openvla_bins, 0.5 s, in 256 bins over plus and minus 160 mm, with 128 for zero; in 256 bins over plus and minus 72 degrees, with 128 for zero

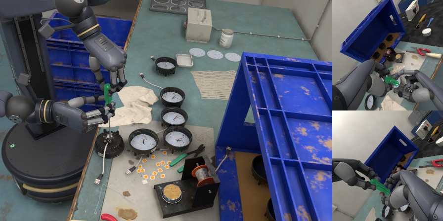R -160 -21 813, 80 -35 49, 59 58 -56, 27, tips 15 26 124, 24 68 126, 6 68 125, -10 41 65, -22 39 59. L -151 -58 782, -8 74 67, -87 -38 31, 11, tips 15 -34 124, 23 -60 125, 5 -58 124, -10 -43 56, -22 -42 50. Camera 743, 9 -74 -67

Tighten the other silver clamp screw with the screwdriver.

128 128 128 128 128 128 72 128 128 128 128 128 128 128 128 128 128 127 129 128 128 128 127 128 129 120 197 190 0 128 128 128 128 128 128 128 128 128 128 128 128 128 128 128
